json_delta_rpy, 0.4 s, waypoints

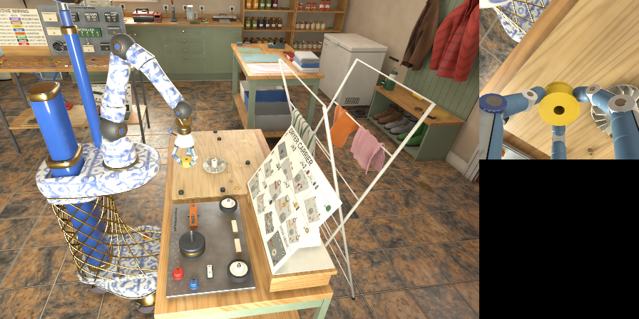R 357 -70 82, 0 2 -100, 97 23 0, 39, tips 0 -27 145, 23 14 145, -24 13 145. Base. Camera 378 -1195 837, 16 81 -56, 98 -17 4

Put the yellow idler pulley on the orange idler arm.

{"arm": {"position": {"x": 7.8, "y": -144.8, "z": 12.3}, "rotation": {"roll": -0.5, "pitch": 0.0, "yaw": -2.2}, "grip": 0.17, "thumb": {"thumb_x": 0.0, "thumb_y": 22.2, "thumb_z": -10.5}, "index": {"index_x": -28.2, "index_y": -16.9, "index_z": -16.8}, "middle": {"middle_x": 28.7, "middle_y": -15.7, "middle_z": -16.7}}}
